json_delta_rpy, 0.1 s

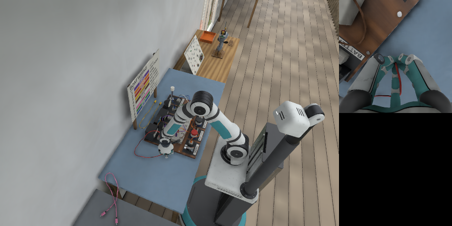R 480 13 843, -2 -11 -99, 16 98 -11, 8, tips 0 -13 146, 12 -4 146, 7 10 146, -7 9 146, -12 -4 146. Base. Camera 215 752 2196, 22 -62 -76, -93 -37 4

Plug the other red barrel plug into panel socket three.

{"arm": {"position": {"x": 1.0, "y": 2.3, "z": 0.2}, "rotation": {"roll": 1.6, "pitch": -0.6, "yaw": -0.1}, "grip": 0.00}}
